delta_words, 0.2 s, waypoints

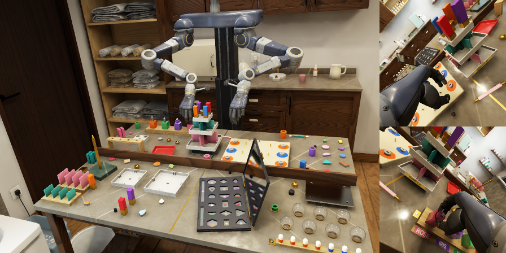R -56 664 1587, -3 100 -5, -32 -5 -95, 18, tips 14 31 123, 24 63 125, 6 64 125, -10 40 64, -21 39 57. L 182 619 1431, -1 100 -3, 51 3 86, 26, tips 15 -26 124, 23 -67 126, 6 -68 126, -10 -40 66, -21 -39 59. Base. Camera 752, -4 40 91, 100 9 0

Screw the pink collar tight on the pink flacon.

R right 0 cw 27 close 15t502515496i499492498m500492497r500500497l501501498 L right 1 down 1 near 1 open 1t500500501i500499500m500500500r500500500l501500500 B499500500
